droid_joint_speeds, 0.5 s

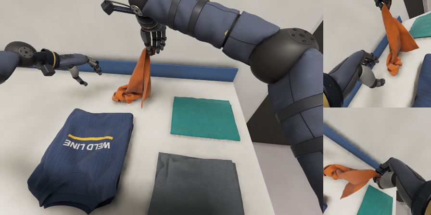R joints 102 -4 -85 60 63 -83 65, 649 102 1094, 4 0 -100, 100 -1 4, 0, tips 16 44 122, 21 58 125, 4 56 124, -13 53 122, -28 55 109. L joints 80 72 -80 90 112 -42 -31, 604 351 990, 21 -17 -96, -76 59 -27, 57, tips 15 -11 125, 21 -83 126, 4 -83 126, -13 -83 122, -28 -86 109. Torso joints 666. Base. Head 6 49. Camera 128 8 1375, 66 6 -75, 10 -100 0

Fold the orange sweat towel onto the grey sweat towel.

[0.19, 0.20, 0.11, 0.26, 0.17, -0.10, -0.14, 1.00, 0.000, 0.000, 0.000, 0.000, 0.000, 0.000, 0.000, 0.000, 0.000, 0.000, 0.000, 0.000, 0.000, 0.000, 0.000, -0.23, 0.24, 0.15, 0.09, 0.60, -0.01, -0.71, 0.38, 0.000, 0.002, 0.000, 0.000, -0.002, 0.000, 0.000, 0.000, 0.000, 0.000, -0.002, 0.000, 0.002, -0.002, 0.000, -0.002, 0.000, 0.000, 0.000, 0.00, 0.00]
